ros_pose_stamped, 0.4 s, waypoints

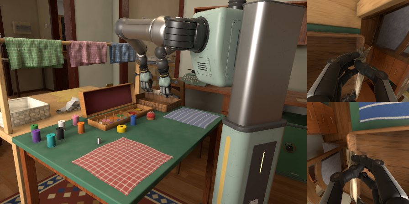R 564 4 74, 22 -36 -91, -49 76 -42, 0, tips 0 5 138, 23 -7 140, 0 17 149, -23 -6 140. L 700 84 84, 22 -37 -90, 48 -77 43, 0, tips 0 2 142, 23 -5 145, 0 -14 148, -23 -3 144. Base. Camera -609 633 389, 88 -39 -27, -40 -92 4
right_pose: {position: {x: 0.5636, y: 0.0039, z: 0.0738}, orientation: {x: -0.274, y: 0.937, z: -0.210, w: 0.058}}
right_gripper: {position: 0.0000}
right_thumb: {thumb_x: 0.0000, thumb_y: 0.0055, thumb_z: 0.1381}
right_index: {index_x: 0.0230, index_y: -0.0066, index_z: 0.1398}
right_middle: {middle_x: 0.0000, middle_y: 0.0168, middle_z: 0.1490}
right_ring: {ring_x: -0.0230, ring_y: -0.0065, ring_z: 0.1402}
left_pose: {position: {x: 0.7004, y: 0.0843, z: 0.0840}, orientation: {x: 0.938, y: 0.269, z: 0.058, w: 0.212}}
left_gripper: {position: 0.0000}
left_thumb: {thumb_x: 0.0000, thumb_y: 0.0022, thumb_z: 0.1417}
left_index: {index_x: 0.0230, index_y: -0.0051, index_z: 0.1449}
left_middle: {middle_x: 0.0000, middle_y: -0.0144, middle_z: 0.1476}
left_ring: {ring_x: -0.0230, ring_y: -0.0030, ring_z: 0.1442}
base: {forward: 0.0000, left: 0.0000, turn_left: 0.000}

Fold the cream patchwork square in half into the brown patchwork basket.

right_pose: {position: {x: 0.5640, y: 0.0035, z: 0.0743}, orientation: {x: -0.273, y: 0.937, z: -0.209, w: 0.058}}
right_thumb: {thumb_x: 0.0000, thumb_y: 0.0174, thumb_z: 0.1289}
right_index: {index_x: 0.0230, index_y: -0.0067, index_z: 0.1397}
right_middle: {middle_x: 0.0000, middle_y: -0.0087, middle_z: 0.1385}
right_ring: {ring_x: -0.0230, ring_y: -0.0072, ring_z: 0.1398}
left_pose: {position: {x: 0.7006, y: 0.0841, z: 0.0830}, orientation: {x: 0.938, y: 0.268, z: 0.057, w: 0.212}}
left_thumb: {thumb_x: 0.0000, thumb_y: -0.0056, thumb_z: 0.1377}
left_index: {index_x: 0.0230, index_y: -0.0027, index_z: 0.1439}
left_middle: {middle_x: 0.0000, middle_y: -0.0030, middle_z: 0.1433}
left_ring: {ring_x: -0.0230, ring_y: -0.0030, ring_z: 0.1435}
base: {forward: -0.0003, left: 0.0000, turn_left: 0.000}
